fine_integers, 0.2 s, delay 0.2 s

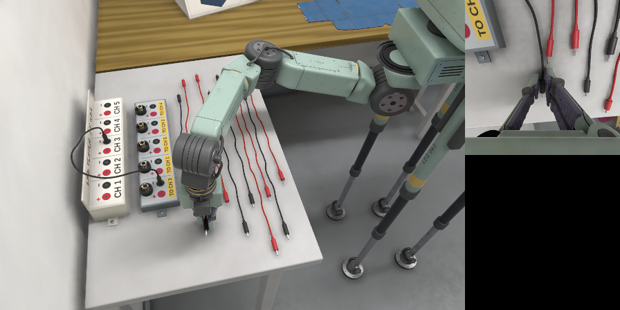R 746 271 30, 0 -1 -100, -100 4 0, 10. Base. Camera 728 667 772, -7 -61 -79, -99 12 0
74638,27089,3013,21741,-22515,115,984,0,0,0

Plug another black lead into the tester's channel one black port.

76185,25856,10001,23679,-18817,2097,742,-14,-3,1
